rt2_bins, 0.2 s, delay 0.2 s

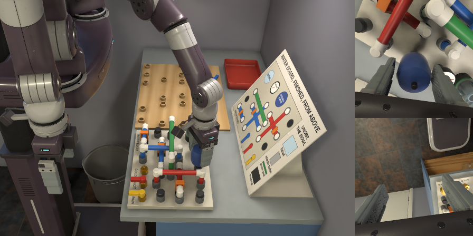R 94 -381 247, 0 0 -100, 0 100 0, 94. L 420 -167 88, 0 2 -100, -41 91 2, 63. Base. Camera 322 -905 828, 3 77 -63, 100 -1 4

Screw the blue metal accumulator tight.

0 128 128 128 128 128 128 0 128 128 128 128 127 217 85 128 128 128
